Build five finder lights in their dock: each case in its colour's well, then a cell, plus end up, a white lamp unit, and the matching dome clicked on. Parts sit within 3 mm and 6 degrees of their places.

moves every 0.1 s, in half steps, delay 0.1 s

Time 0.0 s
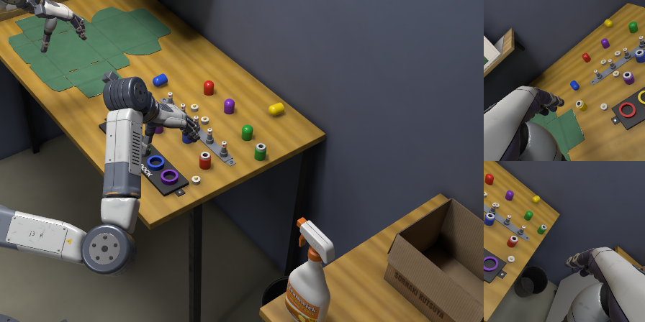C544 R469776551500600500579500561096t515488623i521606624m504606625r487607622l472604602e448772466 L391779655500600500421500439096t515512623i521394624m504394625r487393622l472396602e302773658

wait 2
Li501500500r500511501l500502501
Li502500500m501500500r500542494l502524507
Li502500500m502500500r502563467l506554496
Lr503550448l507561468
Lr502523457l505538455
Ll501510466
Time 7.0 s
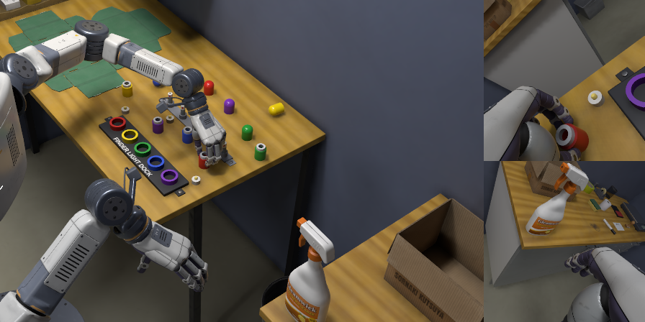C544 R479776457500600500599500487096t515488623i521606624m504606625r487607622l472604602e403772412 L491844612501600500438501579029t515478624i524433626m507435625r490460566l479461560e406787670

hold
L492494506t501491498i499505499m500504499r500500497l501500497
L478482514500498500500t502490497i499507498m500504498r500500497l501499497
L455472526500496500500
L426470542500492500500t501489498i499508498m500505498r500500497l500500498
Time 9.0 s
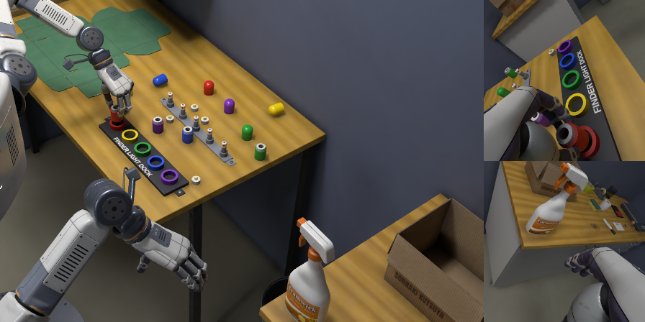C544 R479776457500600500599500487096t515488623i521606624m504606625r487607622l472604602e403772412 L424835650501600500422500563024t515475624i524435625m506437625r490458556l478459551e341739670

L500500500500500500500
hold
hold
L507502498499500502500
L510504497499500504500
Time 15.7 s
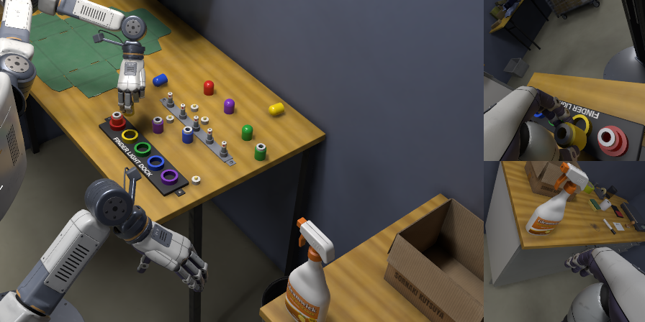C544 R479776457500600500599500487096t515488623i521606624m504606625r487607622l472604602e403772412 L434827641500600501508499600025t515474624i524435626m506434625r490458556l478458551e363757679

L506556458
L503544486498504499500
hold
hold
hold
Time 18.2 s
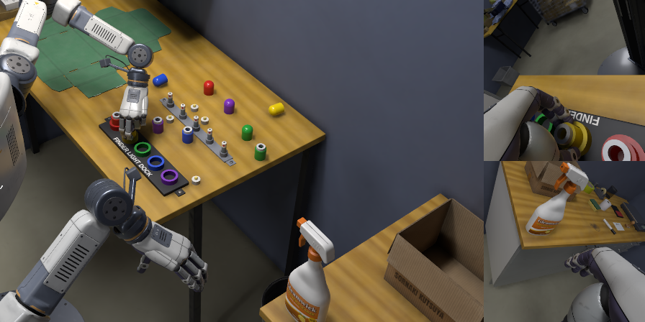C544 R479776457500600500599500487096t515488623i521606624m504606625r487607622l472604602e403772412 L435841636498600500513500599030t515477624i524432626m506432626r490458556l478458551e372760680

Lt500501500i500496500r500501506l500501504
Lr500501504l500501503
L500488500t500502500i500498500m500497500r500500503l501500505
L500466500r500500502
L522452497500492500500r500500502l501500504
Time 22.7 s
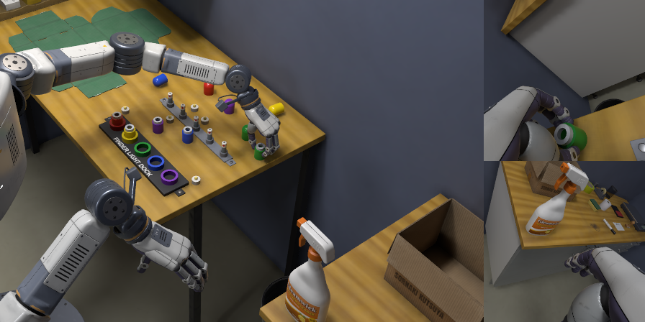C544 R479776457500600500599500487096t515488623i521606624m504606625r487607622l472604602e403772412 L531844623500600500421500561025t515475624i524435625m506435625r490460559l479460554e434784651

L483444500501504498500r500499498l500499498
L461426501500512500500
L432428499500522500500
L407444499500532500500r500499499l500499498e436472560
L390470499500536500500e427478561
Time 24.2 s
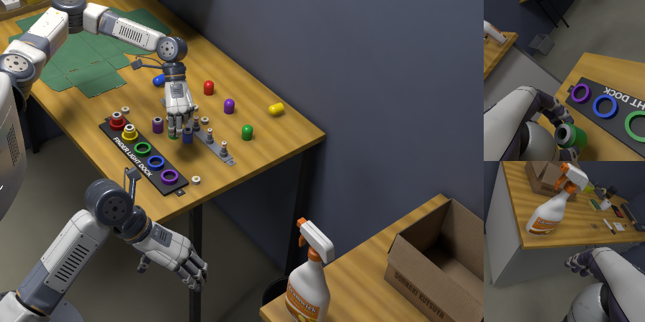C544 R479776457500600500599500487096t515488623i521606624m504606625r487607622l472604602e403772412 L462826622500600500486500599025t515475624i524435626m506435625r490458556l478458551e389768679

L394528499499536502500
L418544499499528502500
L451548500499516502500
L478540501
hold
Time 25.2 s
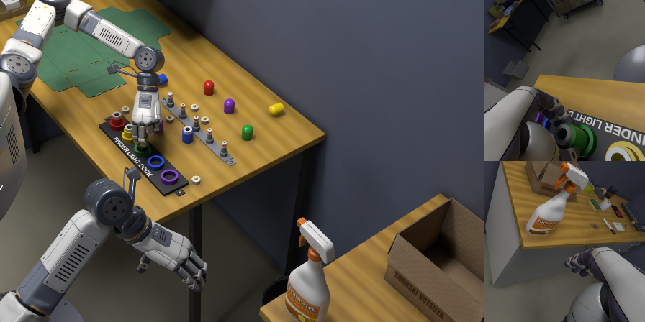C544 R479776457500600500599500487096t515488623i521606624m504606625r487607622l472604602e403772412 L445835622500600500506500600025t514475624i524435625m506435625r490457556l478458551e380765680

L501514496
L500518500
L500520500
L500522500
L500518500
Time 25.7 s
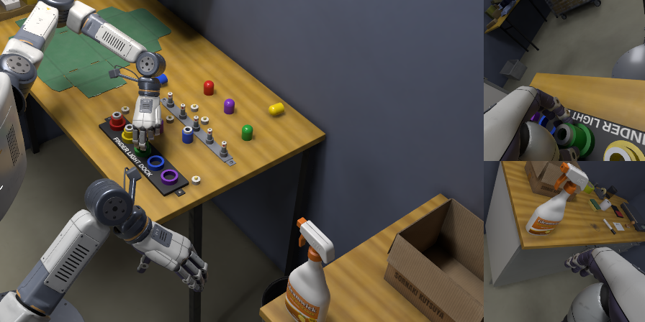C544 R479776457500600500599500487096t515488623i521606624m504606625r487607622l472604602e403772412 L445839621499600501506500600025t514475624i524435625m506435625r490457556l478458551e382766680

L500512500
L500506500
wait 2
Lt501486497i499506499m500507498
Lt500495499i500502499m500502499
Lt500501500i500499500m500499500
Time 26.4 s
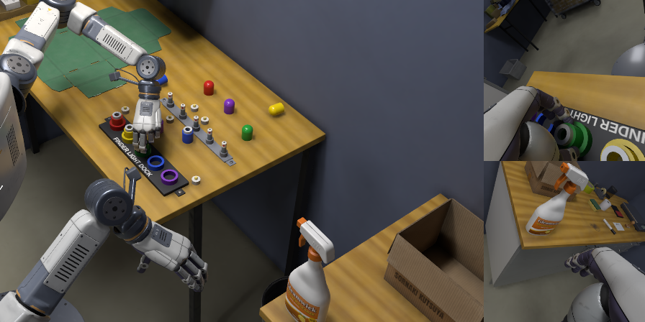C544 R479776457500600500599500487096t515488623i521606624m504606625r487607622l472604602e403772412 L445841622499600501506500600026t514476624i524435626m506434626r490457556l478458551e383766680

Lt500503500i500497500m500497500
Lt500505500i500495500m500495500
Lt500506500i500492500m500492500r500501502l500501504
Lt501502500i500495500m500495500r500502506l500501503
Lt501499500r500501504l501502505
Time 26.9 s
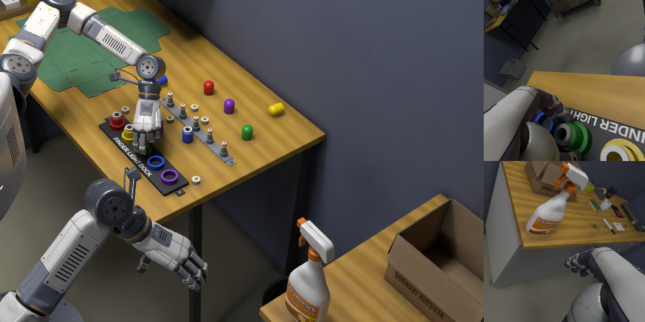C544 R479776457500600500599500487096t515488623i521606624m504606625r487607622l472604602e403772412 L445841622499600501506499600040t514482624i524427626m506426626r490458559l478459553e383766680

L500496500t500501500i500497500m500497500l500500503
L500478500t500502500r500500502l500499503
L506456502500498500500l500500503
L530444517500494500500r500500502
L562450535500488500500r500500502
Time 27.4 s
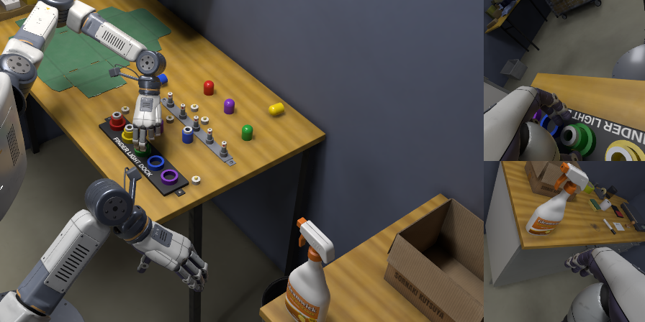C544 R479776457500600500599500487096t515488623i521606624m504606625r487607622l472604602e403772412 L446836622499600501506499600044t515483624i524424626m506423626r490459563l478460558e382765680

L591474549498484499500r500500502
L605498556498482499500r500500502l501501501
L606516559498482499500
L599522556501484498500r500501501
L578524544501488498500r500501501
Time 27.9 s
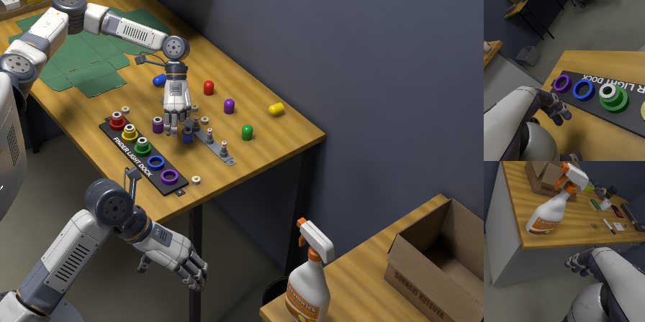C544 R479776457500600500599500487096t515488623i521606624m504606625r487607622l472604602e403772412 L468833634499600499493501600044t515483624i524424626m506423626r490459565l479461559e391770678

L553524529501490498500e538512488
L527518514
hold
hold
hold
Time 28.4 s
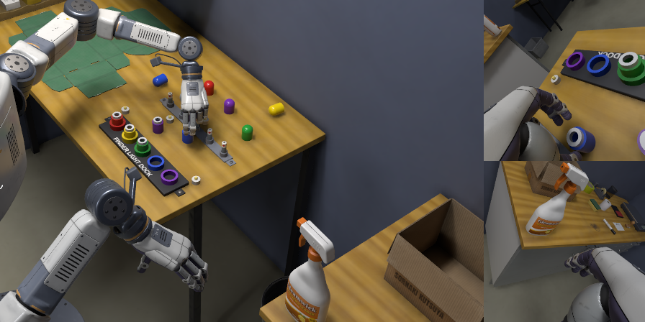C544 R479776457500600500599500487096t515488623i521606624m504606625r487607622l472604602e403772412 L477837639500600499487501599044t515483624i524424626m506423626r490460566l479461560e400773675

hold
L499514502503500499500
L497528501t500495500i499506500m500506500
L497538501
L500534500t500495500i500506500m500506500
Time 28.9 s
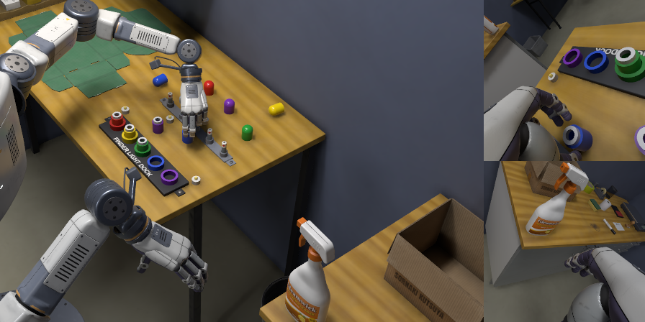C544 R479776457500600500599500487096t515488623i521606624m504606625r487607622l472604602e403772412 L477840639501600500487500599039t515481624i524427626m506426626r490460566l479461560e400773675

L500522500t500496500i500506500m500506500
L500510500t500496500i500506500m500506500
Lt500496500i500506500m500506500
Lt500501500i500501500m500506500
Lt501493499i500504499m500503499r500500499
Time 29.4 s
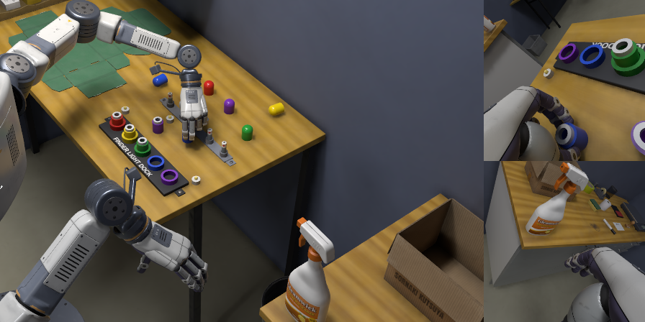C544 R479776457500600500599500487096t515488623i521606624m504606625r487607622l472604602e403772412 L477844639501600500487500599028t515477625i524434626m506435626r490460566l479461560e400775675

Lt501486497i499506498m500505497r500500497l500500498
Lt501485496m500504497l501500497
Lt501487497i499506498r500500497
Lt501487497i499508498m499506498r500500497l501499497
Lr500500497
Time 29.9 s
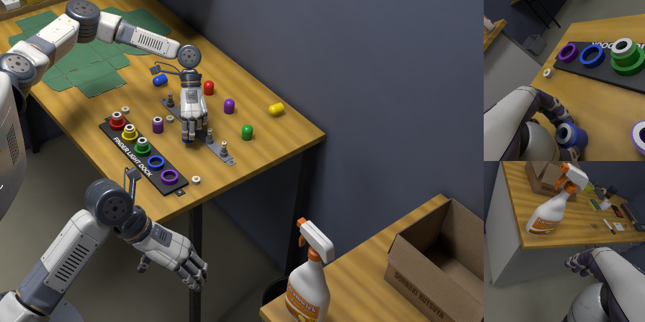C544 R479776457500600500599500487096t515488623i521606624m504606625r487607622l472604602e403772412 L477844639501600500487500599025t515475624i524434626m506435625r490460562l479461556e400775675

Lt501487497r500500497l500500498
L496492494t501486497r500499497l500500498
L489478483500502500500i499509498m500506498l500500498
L475466462500508500500t501485497r500499498l500499498
L458460439500514500500m500507498r500499498l500499498
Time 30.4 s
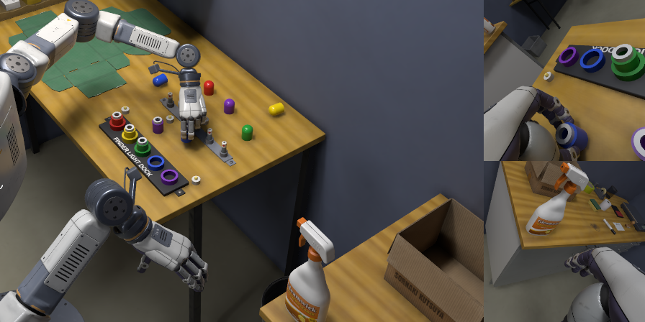C544 R479776457500600500599500487096t515488623i521606624m504606625r487607622l472604602e403772412 L476841638501600500488500599025t515475624i524435626m506436625r490459558l479460553e399774675

L444460419500518500500t501484496
L438462410500518500500r500499499l500499499
L438468406499518502500i498509497m500507497r499499499
L439478408499520502500t502483496i498510497
L448494424500516500500t502482495r500499499
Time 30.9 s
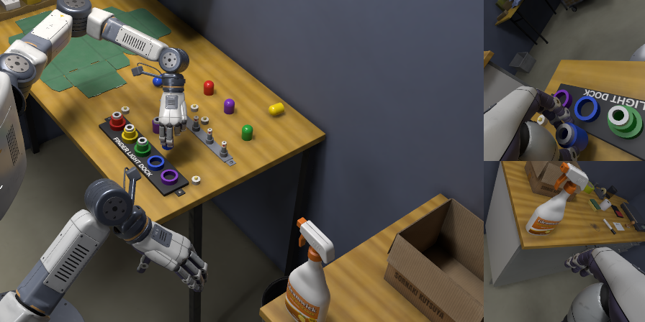C544 R479776457500600500599500487096t515488623i521606624m504606625r487607622l472604602e403772412 L461832616500600501504499600024t515475624i524435626m506436625r490458556l478459551e395771677

L464514447500512500500
L480520472
L493514489m500508497
hold
L500502500
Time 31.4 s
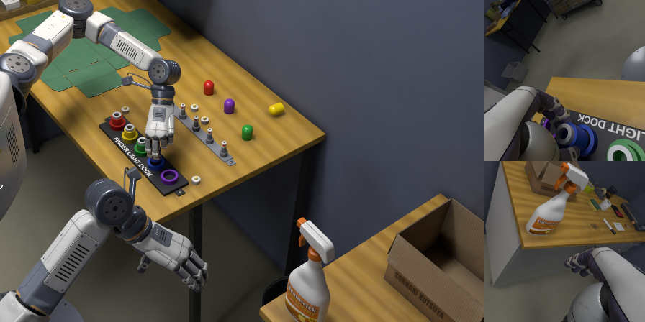C544 R479776457500600500599500487096t515488623i521606624m504606625r487607622l472604602e403772412 L456835608500600501509499600024t515475624i524435626m506436625r490457556l478459551e396772677

hold
hold
L501504498499500502500
L501508496499500504500
L501514496
L501516498
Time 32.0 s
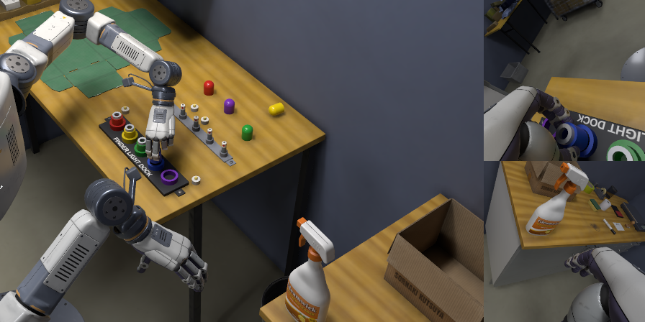C544 R479776457500600500599500487096t515488623i521606624m504606625r487607622l472604602e403772412 L456836608499600500509500600024t515475624i524435626m506436625r490457556l478459551e397773676

L500520500
L500522500
L500520500
L502514501
hold
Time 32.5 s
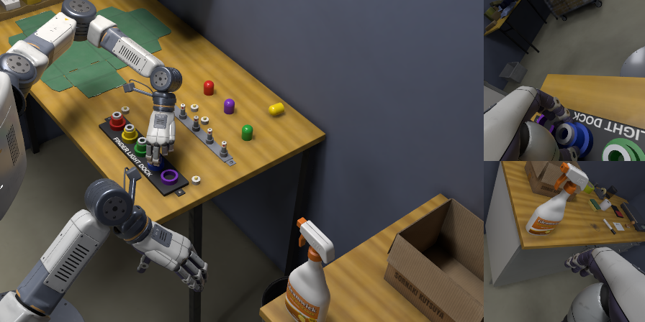C544 R479776457500600500599500487096t515488623i521606624m504606625r487607622l472604602e403772412 L456841608499600500509500600024t515475624i524435626m506436625r490457556l478459551e398774676

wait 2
L500502500
hold
Lt500491498i499505499m500504499
Lt500499500i500500501m500501500
Lt500502500i500498500m500498500
Lt500504500i500496500m500496500
Lt500506500i500492499m500491500r500501502l500501501
Lm500492500r500503503l501503503
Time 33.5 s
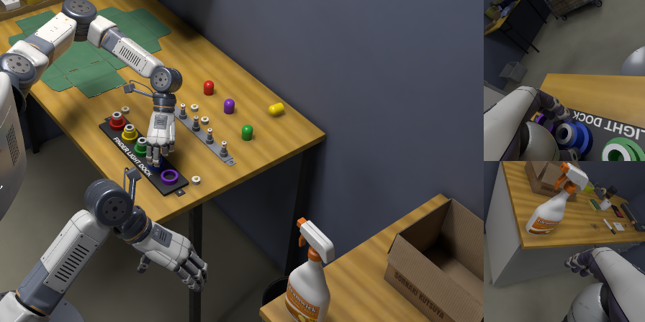C544 R479776457500600500599500487096t515488623i521606624m504606625r487607622l472604602e403772412 L456841608499600500509500600031t515479625i524431626m506433626r490457556l478459551e398774676

Lt500501500i500496500r500502506l501502505
Lt500498500m500499500r500501504
L500488500t500501500i500498500m500497500r500500503
L500470500r500500502l500500502
L499452515r500500502
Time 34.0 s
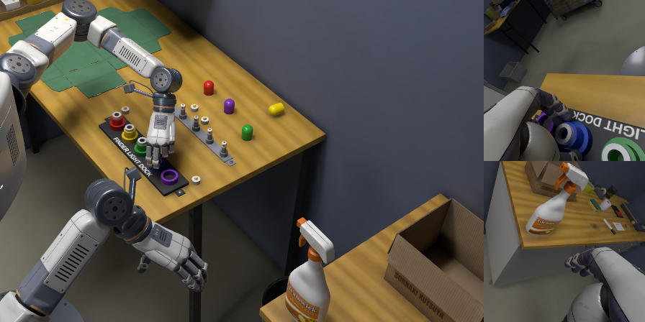C544 R479776457500600500599500487096t515488623i521606624m504606625r487607622l472604602e403772412 L456841608499600500509500600040t515481625i524426626m506426626r490460562l479461556e398774676

L497446539500502500500r500500502l500500502
L497454569r500500502
L496478594500502500500r500500502l500500502
L495500611500502500500
L495514615500504500500
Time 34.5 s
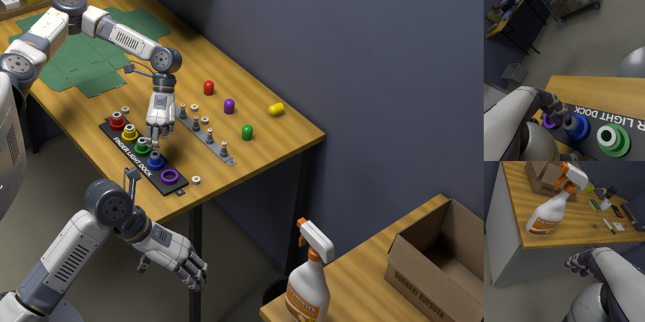C544 R479776457500600500599500487096t515488623i521606624m504606625r487607622l472604602e403772412 L456831622499600500510500599044t515483625i524424626m506423626r490460565l478461559e389768679

L495516611
L495520604500504500500
L495520587
L497524563501502498500
L498518535
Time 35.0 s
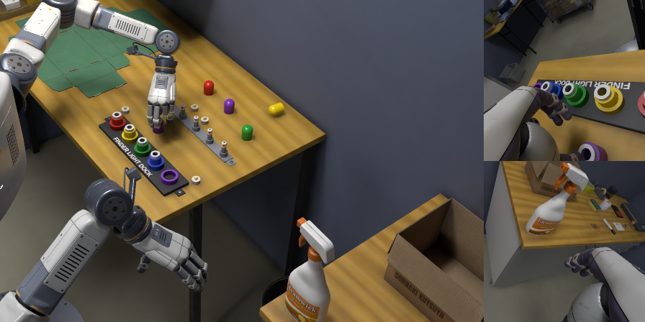C544 R479776457500600500599500487096t515488623i521606624m504606625r487607622l472604602e403772412 L454834645500600499513501599044t515483625i524424626m506423626r490460565l478461560e385766679

L500510517
hold
hold
hold
L501516498
L501530498t500494500i500506500m500506500
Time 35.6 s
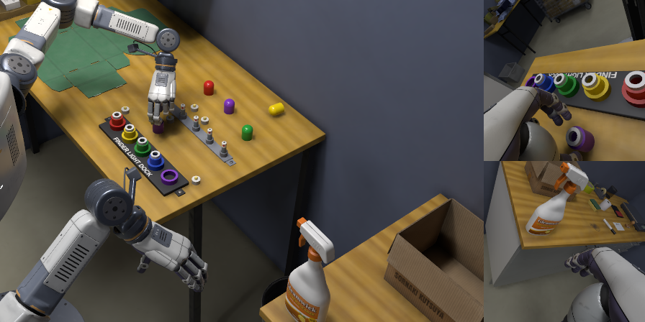C544 R479776457500600500599500487096t515488623i521606624m504606625r487607622l472604602e403772412 L454837649500600500513500599044t515483625i524424626m506423626r490460565l478461560e385766679

L499540497
L501534498i500506500m500506500
L500522500t500495500i500506500m500506500
Lt500495500i500506500m500506500
Lt500495500i500506500m500506500
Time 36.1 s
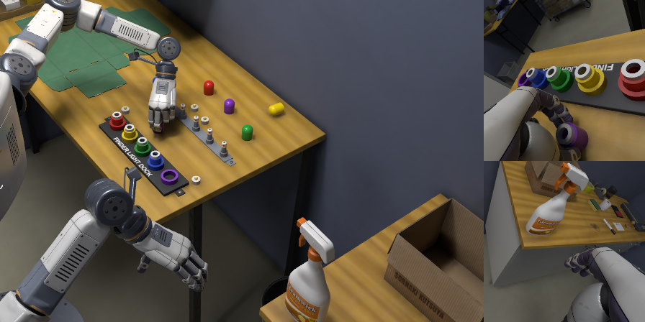C544 R479776457500600500599500487096t515488623i521606624m504606625r487607622l472604602e403772412 L454844649500600500513500599030t515477625i524431626m506431626r490460565l478461560e386768679

Lt500498499i499502499m500501499
Lt501491497i499505498m500503498r500500499l501500499
Lt502484496i499507498m500505498r500500497l501500497
Lt502481495i499509497m500508497
Lt502485497i498508498m500506498r500500497l501500497
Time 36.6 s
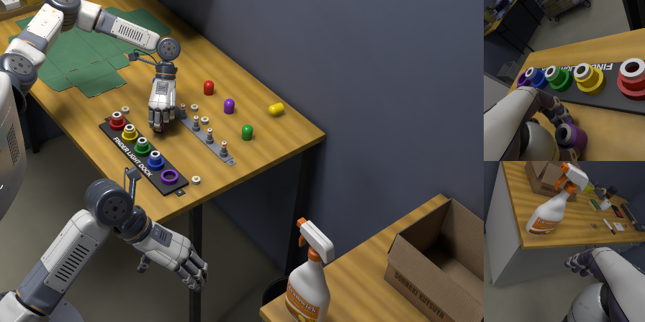C544 R479776457500600500599500487096t515488623i521606624m504606625r487607622l472604602e403772412 L454844649500600500513500599025t515474624i524433626m506434625r490460564l479461558e386768679

Lt502489497i498508498m500505498r500500497l501499497
hold
Lt502488497r500500497l500500498
L502488494i499507498l500500498
L503470486r499499497l500500498
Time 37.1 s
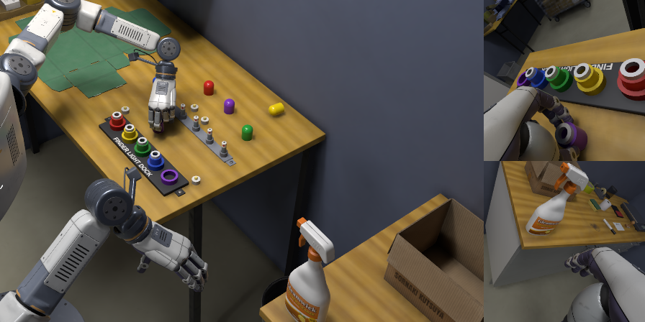C544 R479776457500600500599500487096t515488623i521606624m504606625r487607622l472604602e403772412 L454844649500600500513500599025t515475624i524433625m506435625r491460559l479460554e386768679

L509452463
L515446433
L521446404m500504499r500499499l500499499
L525454388
L526460384
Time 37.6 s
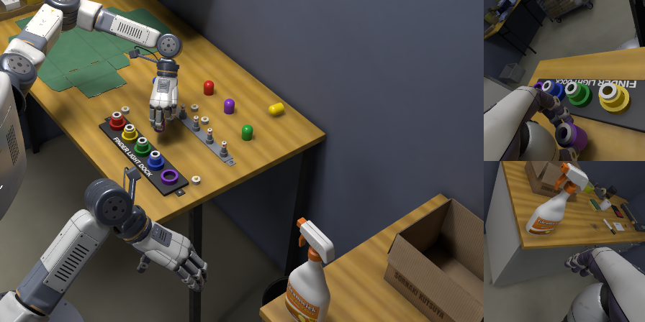C544 R479776457500600500599500487096t515488623i521606624m504606625r487607622l472604602e403772412 L457834638500600500513500599025t515475624i524433625m506435625r490459557l479460552e387768679

L527464382r500499499l500499499
L527466382
L527470380
L525492386
L523524398e566528468
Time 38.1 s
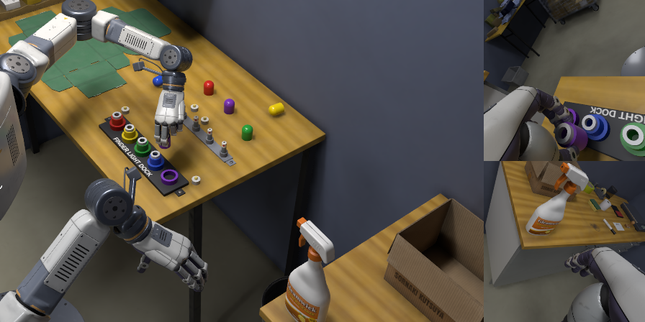C544 R479776457500600500599500487096t515488623i521606624m504606625r487607622l472604602e403772412 L463825610500600500513500599025t515474624i524433625m506434625r490458556l478458551e401774675

L515550427499498502500t502487497i499508498r499499500
L510558461m500505498
L503546486t502485497i499509498m499506498
L501524498t501488497i499507498m499504498
hold
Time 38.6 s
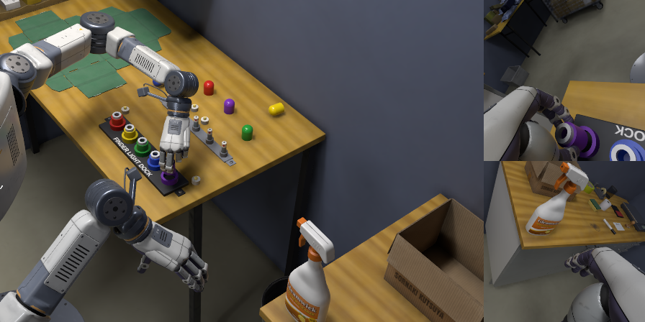C544 R479776457500600500599500487096t515488623i521606624m504606625r487607622l472604602e403772412 L467835594499600500512500599025t515474624i524433625m506435625r489457556l478458551e411780669

L500500500
hold
hold
L500504500499500502500
L502508501501500504500
L502514501
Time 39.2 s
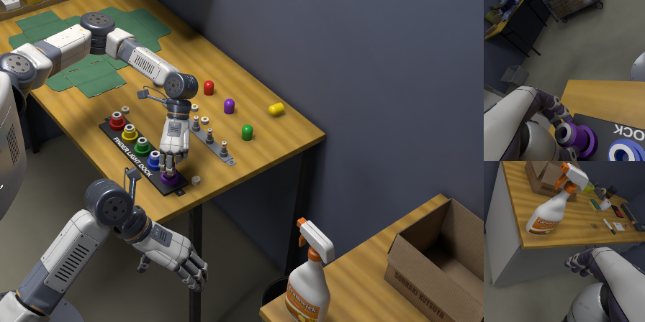C544 R479776457500600500599500487096t515488623i521606624m504606625r487607622l472604602e403772412 L467836594499600500512501599025t514474624i524433625m505435625r489457556l478458551e412781669

L502518501
L500522500
L500522500
L500518500
L500512500
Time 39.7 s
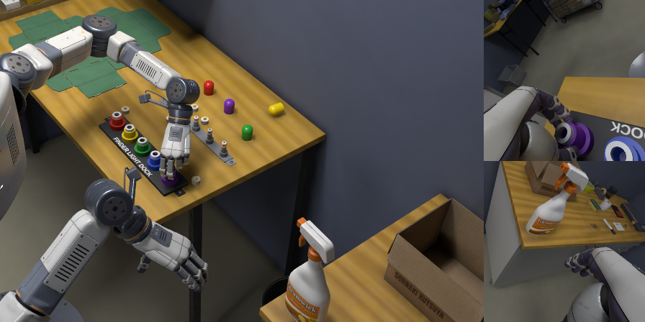C544 R479776457500600500599500487096t515488623i521606624m504606625r487607622l472604602e403772412 L467840594497600500512500599025t514474624i524433625m505435625r489457556l478458551e412782668

hold
hold
Lt503488497i498508498m501504499
hold
hold
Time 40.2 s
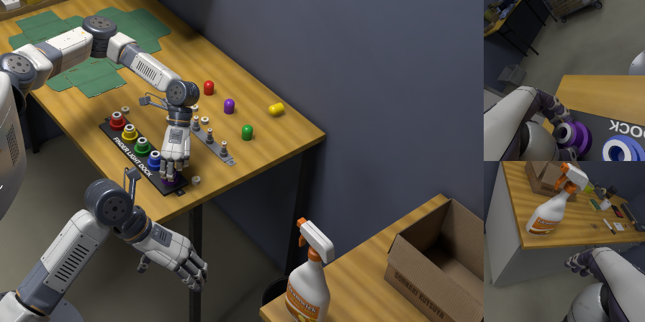C544 R479776457500600500599500487096t515488623i521606624m504606625r487607622l472604602e403772412 L467841594498600500512500599025t515474624i524433625m506435625r489457556l478458551e412783668

Lt501494499i499504499m500502499
Lt499500500i501500500m499500500
Lt499502500i500498500m499498500
Lt499504500i500496500m500496500
Lt500504500i500496500m500495500
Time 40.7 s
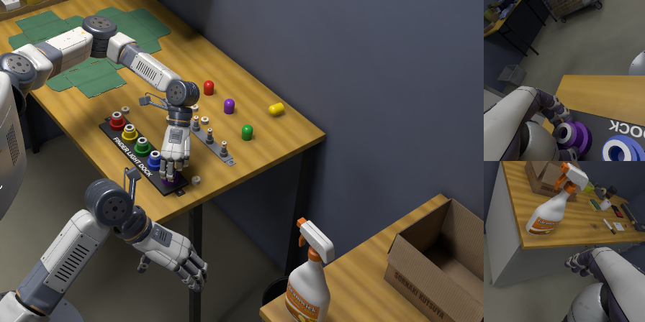C544 R479776457500600500599500487096t515488623i521606624m504606625r487607622l472604602e403772412 L467841594497600500512500599030t514477624i524431625m506433625r489457556l478458551e412783668

Li500496500m500495500r500501501l500501501
Lr500500503
Lr500501504l501502505
L500488500m501499500r501503504l501501504
L500466500t501500500r500502506
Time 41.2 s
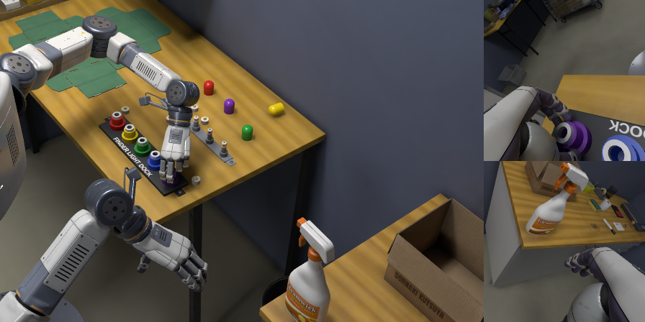C544 R479776457500600500599500487096t515488623i521606624m504606625r487607622l472604602e403772412 L467841594497600500512500599037t514480624i524427625m506428625r490459560l478460555e412782668

L500446519t501495500i499505500m500504500r500501506l500500505
L497438550500496500500
L493452585500492500500i500505500
L493472610500490500500t500496500i500504500m500504500
L493492623500490500500t500498500i500501500m500501500
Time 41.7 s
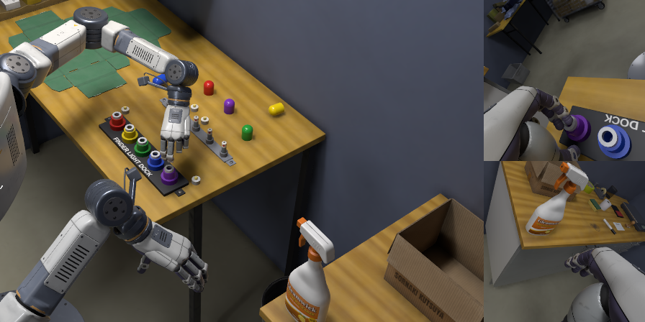C544 R479776457500600500599500487096t515488623i521606624m504606625r487607622l472604602e403772412 L466830605498600500509500600028t515475624i524432625m506431625r490460566l478461559e407778672

L491500626500490500500t500492498i499504499m500503499r500500498l501500498
L491502626501490498500t500498500i500502500m500501500r500500499l501500500
L492504624501490498500t500493498i500504499m500503499r500500498l501500499
L493504627501488498500t500501500i501500500m500500501r500500501l500500501
L493504627500488500500t500503501i500498500
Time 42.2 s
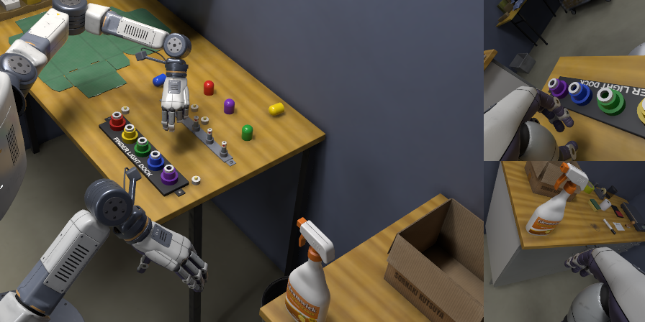C544 R479776457500600500599500487096t515488623i521606624m504606625r487607622l472604602e403772412 L464830638499600499499501600016t516468623i524437625m506435624r490460565l479461559e390769678

L493502629500488500500
L492504624501490498500
L493504623503490499500
L492506620503490499500
L493510604502492501500
